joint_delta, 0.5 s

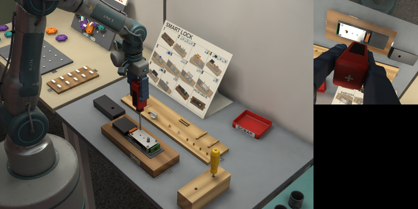R joints 15 11 120 -1 49 -3, 437 -114 241, -1 -1 -100, 20 98 -1, 41. Torso joints 249. Camera -527 -959 1158, 63 49 -61, 61 -79 -1

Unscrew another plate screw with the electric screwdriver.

R502504507506489493490
